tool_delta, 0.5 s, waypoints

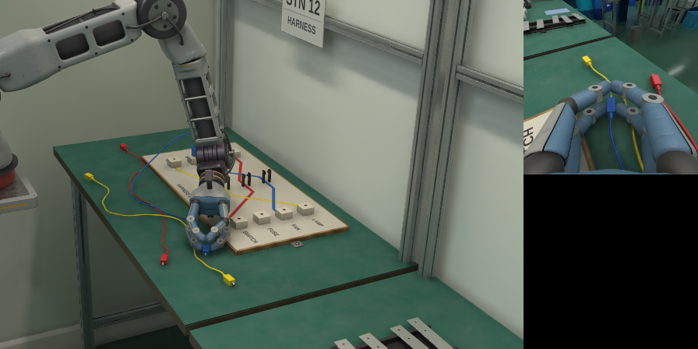R -92 789 1473, -1 45 -89, -100 0 1, 0, tips 18 -6 146, 18 6 147, -18 13 147, -18 -13 146. Base. Camera 817, 1 39 92, 100 -4 0

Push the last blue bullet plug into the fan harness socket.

R502500499t500498499i500500498m500493498r500506498 B500500500
